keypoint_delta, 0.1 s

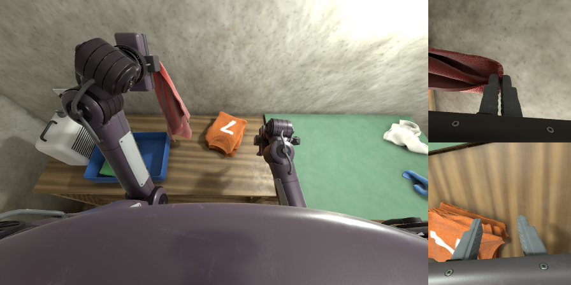R 197 615 325, -1 98 21, -9 21 -97, 44. L -171 269 412, 0 50 87, 0 -87 50, 3. Base. Head 0 60. Camera 780, 0 87 50, 100 0 0

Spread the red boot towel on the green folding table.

R492494495501492513492499516 L501495501500501498500494503 B500500500 E500500
